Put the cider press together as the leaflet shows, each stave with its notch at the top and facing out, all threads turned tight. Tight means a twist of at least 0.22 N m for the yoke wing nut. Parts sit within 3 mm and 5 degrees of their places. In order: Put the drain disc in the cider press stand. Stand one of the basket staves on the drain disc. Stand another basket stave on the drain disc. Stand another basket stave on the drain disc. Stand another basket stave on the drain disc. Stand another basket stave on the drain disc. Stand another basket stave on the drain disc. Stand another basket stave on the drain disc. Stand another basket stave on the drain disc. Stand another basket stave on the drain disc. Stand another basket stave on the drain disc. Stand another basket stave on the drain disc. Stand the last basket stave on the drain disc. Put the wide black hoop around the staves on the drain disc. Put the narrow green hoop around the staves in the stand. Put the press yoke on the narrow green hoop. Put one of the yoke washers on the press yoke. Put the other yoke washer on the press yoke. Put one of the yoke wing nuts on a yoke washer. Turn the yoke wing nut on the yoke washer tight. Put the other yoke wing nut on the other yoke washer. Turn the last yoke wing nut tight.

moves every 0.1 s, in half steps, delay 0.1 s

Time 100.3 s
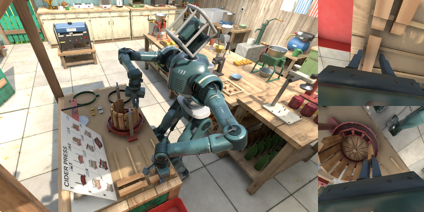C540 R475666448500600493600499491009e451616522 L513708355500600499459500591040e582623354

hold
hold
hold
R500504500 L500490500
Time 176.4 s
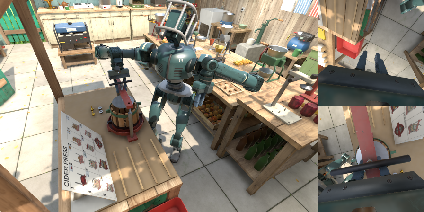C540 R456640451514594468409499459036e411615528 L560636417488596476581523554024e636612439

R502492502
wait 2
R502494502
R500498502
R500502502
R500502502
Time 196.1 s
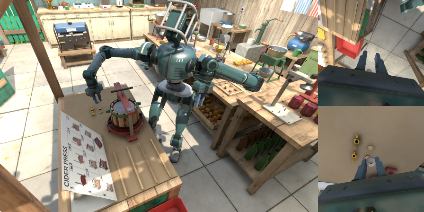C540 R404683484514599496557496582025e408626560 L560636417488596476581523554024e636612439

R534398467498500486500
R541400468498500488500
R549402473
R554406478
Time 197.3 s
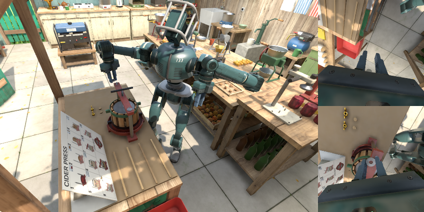C540 R440640480505600498558499582025e408612544 L561636417488596476581523554024e636612439

R515510510503500509500e502488500
R506506503501500504500e502488500
hold
hold
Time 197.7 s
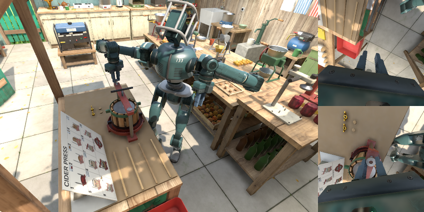C540 R442641481500600500558500582025e409610544 L560636417488596476581523554024e636612439

R500500500
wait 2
R500502500
R502504500498500498500
R502508500497498495500
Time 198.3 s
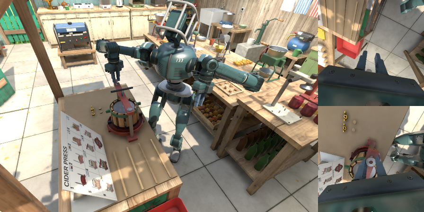C540 R442642481501600499558500582025e409610545 L561636417488596476581523554024e636612439

R502512500497498493500
R502512498497500495500
R502510498
R500510500
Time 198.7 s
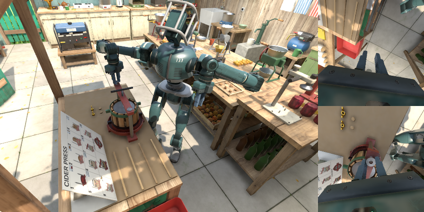C540 R442644481503600497557501582025e408612546 L560636417488596476581523554024e636612439

R500508500500500498500
R500508500
hold
hold
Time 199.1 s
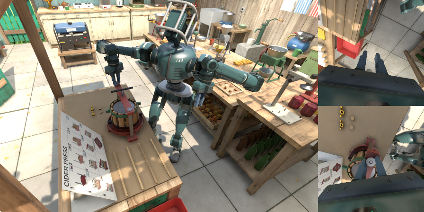C540 R442645481504600497557500582025e408612547 L561636417488596476581523554024e636612439

hold
R500504500
R500508500
R500512500
R500514500500500500512
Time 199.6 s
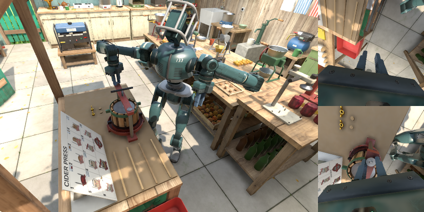C540 R442646481504600497557500582025e408613547 L560636417488596476581523554024e636612439

R500510500
hold
R498512498
hold
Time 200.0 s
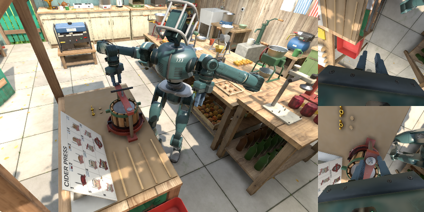C540 R442647481504600497557500582037e408613547 L561636417488596476581523554024e636612439

R498510498
R498508498
R498496498
R496482499500494500497
R485470504496474499500
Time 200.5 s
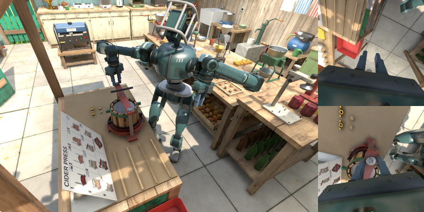C540 R442645481504600497554500584034e408613547 L560636417488596476581523554024e636612439

R472470508494452497500
R449498514492426497500
R429530515490408496500
R419554516490400498500
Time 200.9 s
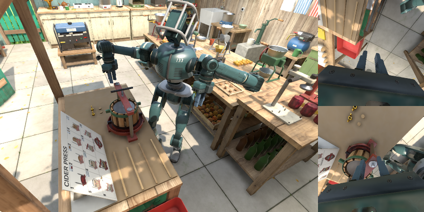C540 R430646484509599495501505600034e408616554 L560636417488596476581523554024e636612439

R417564515489400502500
R417572511489400504500
R414578509489398506500
R414584505491398507500
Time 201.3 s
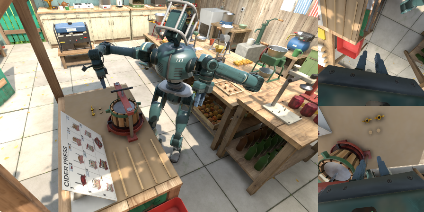C540 R411662486510599494433511574034e409622562 L560636417488596476581523554024e636612439

R417590503493396509500
R421594500492396511500e499510496
R428594495494402511500e496510485
R438590492498410512500e496512477
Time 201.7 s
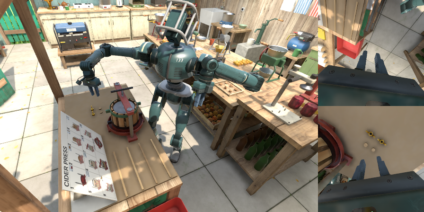C540 R397679486507600495402508518034e409624561 L560636417488596476581523554024e636612439

R453586493500416512500
R466574495500428510500
R480560497501444508500
R490538496501464506500
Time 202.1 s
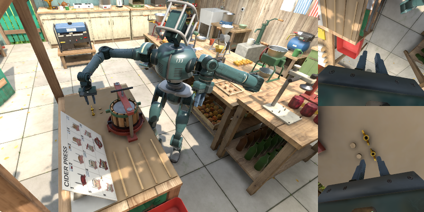C540 R389695485501600498406501466034e408628557 L560636417488596476581523554024e636612439

R496518497502482502500
R498506498500494500500
hold
hold
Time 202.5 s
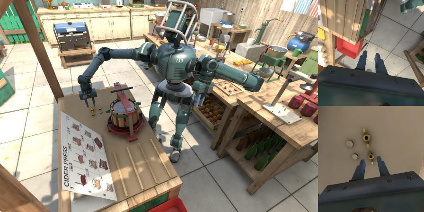C540 R388698484500600499409500459034e408629556 L560636417488596476581523554024e636612439

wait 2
R500506502
R500516502
R500532502
R500542502
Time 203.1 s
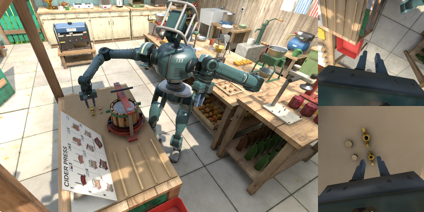C540 R388703485500600499409500459034e408629555 L561636417488596476581523554024e636612439

R500540500
R500532500
R500518500
R500508500
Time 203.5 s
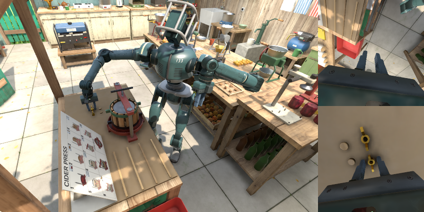C540 R388708485500600499409500459034e408631554 L561636417488596476581523554024e636612439

R500506500
hold
R500506500500500500466
hold
hold
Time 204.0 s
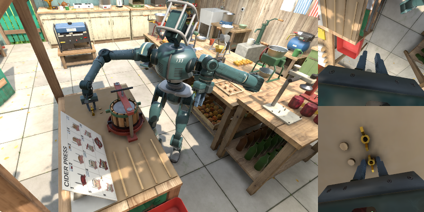C540 R388708485500600499409500459019e408631554 L561636417488596476581523554024e636612439

hold
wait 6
R498498500
R498488500
R501464496498496500500
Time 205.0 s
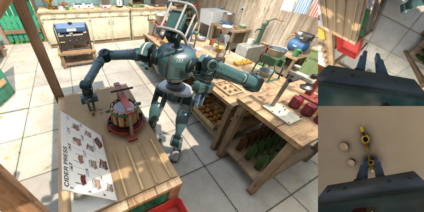C540 R388707485500600499409500459018e408631554 L560636417488596476581523554024e636612439

R504442486496488499500
R509426467492476499500
R517422446490464498500
R525424429488460498500
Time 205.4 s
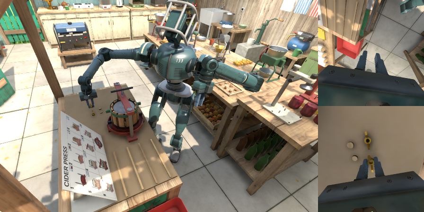C540 R389695480501600494415498448018e408628553 L560636417488596476581523554024e636612439

R533428420488460500500e497478453
R539434419490460500500e500480445
R545434418491462503500
R551438421493464503500
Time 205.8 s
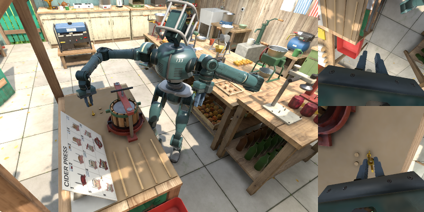C540 R397679463504599487435493425018e408625542 L561636417488596476581523554024e636612439

R555440424493466503500
R560440424493466503500
R564444429495468503500
R569444434497468504500
